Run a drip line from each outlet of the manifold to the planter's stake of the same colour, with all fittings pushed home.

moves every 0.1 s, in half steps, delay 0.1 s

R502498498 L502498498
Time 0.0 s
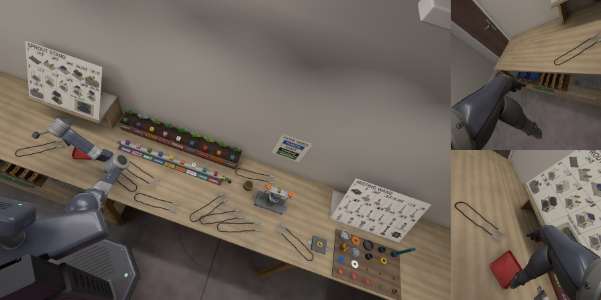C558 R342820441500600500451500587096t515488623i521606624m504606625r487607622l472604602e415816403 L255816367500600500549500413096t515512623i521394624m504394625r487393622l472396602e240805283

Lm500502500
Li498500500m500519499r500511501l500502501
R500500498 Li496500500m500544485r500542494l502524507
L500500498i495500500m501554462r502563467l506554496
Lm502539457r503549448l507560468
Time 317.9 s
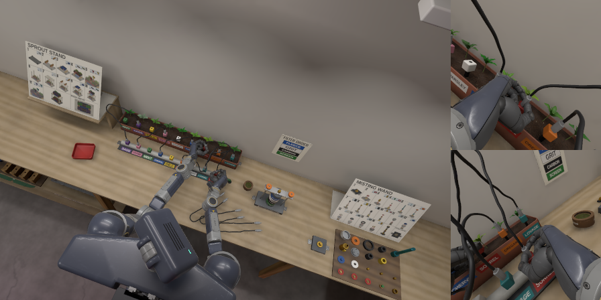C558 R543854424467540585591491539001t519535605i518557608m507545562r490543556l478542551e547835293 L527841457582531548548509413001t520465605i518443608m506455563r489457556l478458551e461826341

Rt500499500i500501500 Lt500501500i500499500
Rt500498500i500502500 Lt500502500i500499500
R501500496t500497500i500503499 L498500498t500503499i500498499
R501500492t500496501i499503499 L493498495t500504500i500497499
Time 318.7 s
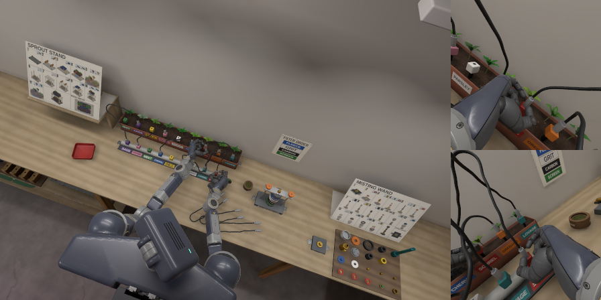C558 R545853420467540586591491539013t518527606i517566608m507544567r490541559l478541553e546836288 L524839455582532548548509413013t519473606i517434607m506457569r490459559l478460554e455828340

R508490455m500500506r500500504 L496438497t499499500r500500503l500500503
R511488437500498500500l500500502 L498414500r500500502l500500502
R513490427498496500500r500500502 L500402498m500500501r500500502
R513494427496494499500r500500502 L501398494
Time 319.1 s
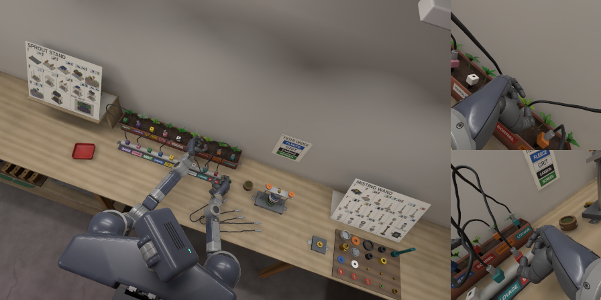C558 R547851409466541585591491540012t518528606i517566608m507544574r490541564l478540557e542837275 L523824455582531548548509413012t517472606i517433608m506457573r490459564l478460558e450826345

R511494435498494498500t499500500l500500502 L496404487r500500502l501500501e485484528
R508494441498492498500r500499501 L488418478
R506496444496492499500 L475446457500504502500
R505494446496492497500 L467472433498506502500
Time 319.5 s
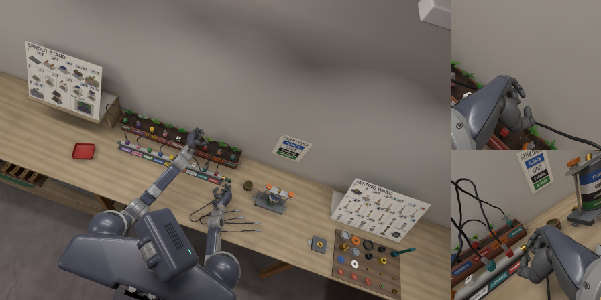C558 R549850396463543582589491545012t517528606i517566608m507544574r490541566l478540559e537836264 L522807452582531548548509413012t517472606i517433608m506457574r490460566l479460559e447824349

R506492444498490498500 L460492418493510503500l500501500
R508488443498488500500 L457504411491516506500
R508484441496486499500 L455512409490520508500
R508478443496486497500 L456516407490522508500
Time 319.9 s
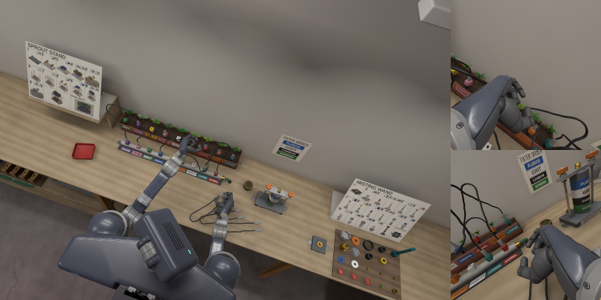C558 R551848382457545578585492552012t517528606i517566608m507544574r490540566l478540559e537833250 L513804433585537538539506408012t517472606i517433608m506457574r490460566l479461559e438832336

R507470446496484497500 L453520408491520506500e472524430
R509464449494480499500 L449520410493520507500
R508456455494478499500 L446522413492520509500
R507448463496478499500 L446522417492520509500
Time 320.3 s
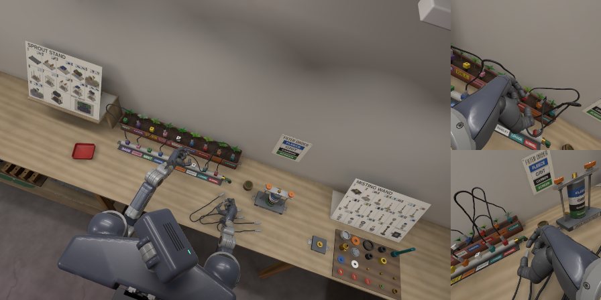C558 R552841370447549569577493564012t517528606i517566608m507544574r490540566l478540559e548828240 L502809412587544522524502403012t517472606i517433608m506457574r490460566l479461559e434837318

R508444469496476501500 L442522425495522507500
R507442473494474501500e529498507 L439522432495522507500
R506442477494474501500 L433522441497524508500
R506446477496476501500 L428520447499526508500
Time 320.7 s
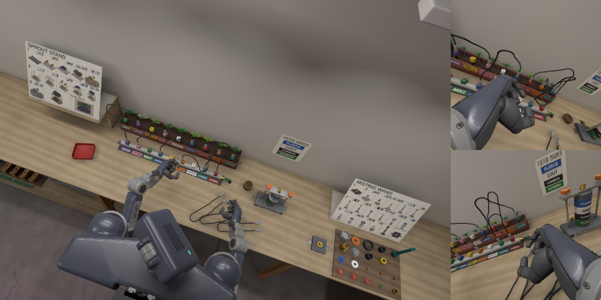C558 R553829363435552556564496577012t517528606i517566608m507544574r490540566l478540559e555827241 L490813396586550506508499400012t517472606i517433608m506457574r490460566l479461559e438837304

R506454475496476501500 L428518449499524506500
R507462473496478501500e519508528 L432516449500522502500
R504472478498482502500e519504518 L448514458502516500500
R503484484498488502500 L466510472502510500500
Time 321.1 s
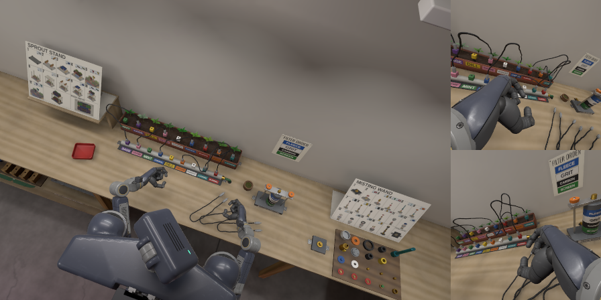C558 R554820357426553542549499587012t517528606i517566608m507544574r490540566l478540559e558829246 L475817384585552492491500400012t517472606i517433608m506457574r490460566l479461559e442837301

R501492492 L482504487
hold
hold
R500500498
